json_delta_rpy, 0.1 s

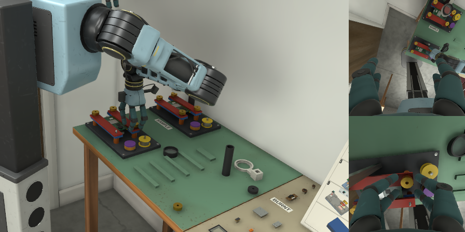R 341 -95 68, 1 0 -100, -47 -88 0, 32, tips 19 -24 131, 19 24 131, -19 24 131, -19 -24 131. L 397 107 438, 0 0 -100, 0 -100 0, 112, tips 19 66 131, 19 -66 131, -19 -66 131, -19 66 131. Base. Camera -737 -825 759, 79 42 -45, 50 -86 8

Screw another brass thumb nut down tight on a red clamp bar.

{"right": {"position": {"x": 0.2, "y": -1.4, "z": 0.2}, "rotation": {"roll": -0.1, "pitch": -0.1, "yaw": 12.2}}}
